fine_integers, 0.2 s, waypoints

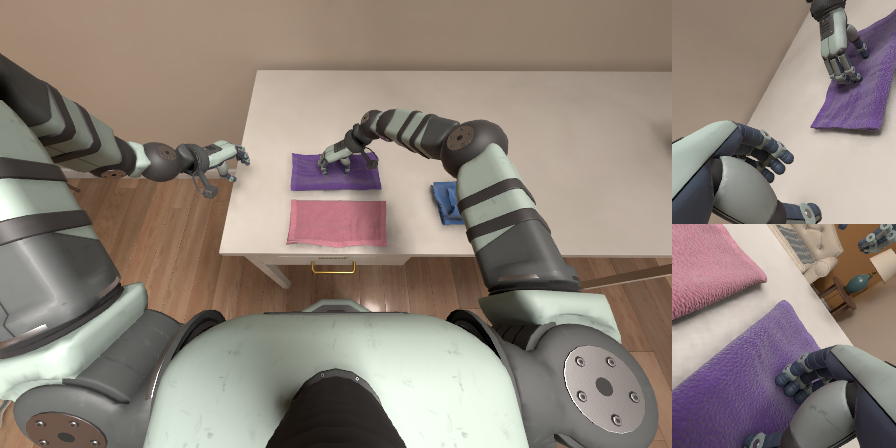R 577 2 816, 0 1 -100, -1 100 1, 49, tips 13 7 104, 18 68 105, 4 68 105, -10 70 103. L 496 251 931, 14 -8 -99, -86 49 -16, 41, tips 12 -13 105, 17 -66 105, 3 -66 105, -11 -66 103. Base. Head 0 66. Camera 113 1 1447, 41 0 -91, 0 -100 0
57675,228,81626,-123,31381,221,4855,1294,710,10438,1772,6828,10517,361,6822,10495,-1015,6962,10252,49625,25145,93138,-15327,26443,-2160,4057,1243,-1278,10464,1749,-6612,10518,333,-6577,10511,-1060,-6622,10254,0,0,0,-14,11504

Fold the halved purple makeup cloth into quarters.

57553,176,81169,14,31423,64,2808,1298,1195,10441,1771,6156,10520,363,6157,10494,-1015,6216,10255,49657,25190,93216,-15373,26419,-2054,4053,1237,-1187,10477,1741,-6662,10507,312,-6666,10537,-1027,-6545,10223,-5,-32,-3,-14,11501
